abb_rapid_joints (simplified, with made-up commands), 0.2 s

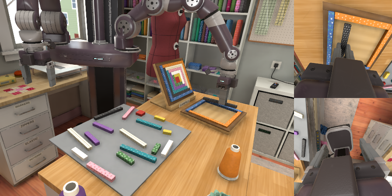R joints -18 11 31 116 0 23 18, 331 -103 861, 0 0 -100, 0 -100 0, 94. L joints 83 51 20 72 3 33 -30, 118 665 771, 5 5 -100, 83 -56 1, 15. Torso joints 640. Base. Camera 967 407 1130, -90 -11 -41, -15 99 5
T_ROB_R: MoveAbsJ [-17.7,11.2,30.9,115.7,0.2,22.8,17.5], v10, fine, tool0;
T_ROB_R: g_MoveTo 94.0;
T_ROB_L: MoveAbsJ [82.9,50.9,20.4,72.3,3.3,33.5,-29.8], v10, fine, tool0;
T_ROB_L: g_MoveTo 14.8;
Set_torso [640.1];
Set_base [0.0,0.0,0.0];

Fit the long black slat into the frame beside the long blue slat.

T_ROB_R: MoveAbsJ [-17.7,11.2,30.9,115.6,0.1,22.8,17.7], v10, fine, tool0;
T_ROB_L: MoveAbsJ [83.3,51.6,20.2,71.6,2.9,33.2,-30.0], v30, fine, tool0;
T_ROB_L: g_MoveTo 0.0;
Set_base [-0.2,0.1,0.0];
